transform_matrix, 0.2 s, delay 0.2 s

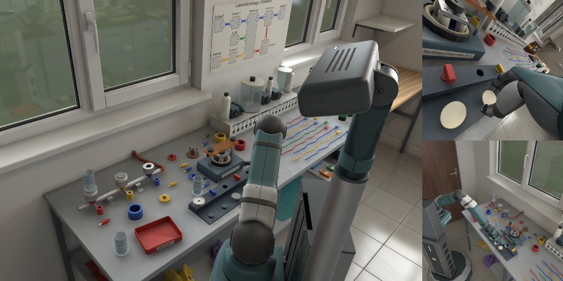R 22 -657 39, 0 0 -100, -8 -100 0, 35, tips 15 21 125, 21 71 125, 4 71 126. Base. Camera 115 641 1025, 9 -85 -53, -99 -14 5
matrix: 0.997 -0.083 0.002 0.022 -0.083 -0.997 0.001 -0.657 0.002 -0.001 -1.000 0.039; gripper: 0.035; thumb: 0.015 0.021 0.125; index: 0.021 0.071 0.125; middle: 0.004 0.071 0.126
base: 0.000 0.000 0.000

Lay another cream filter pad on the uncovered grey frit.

matrix: 1.000 -0.029 0.000 0.058 -0.029 -1.000 -0.001 -0.633 0.000 0.001 -1.000 0.091; gripper: 0.020; thumb: 0.016 0.027 0.124; index: 0.020 0.068 0.125; middle: 0.004 0.070 0.125
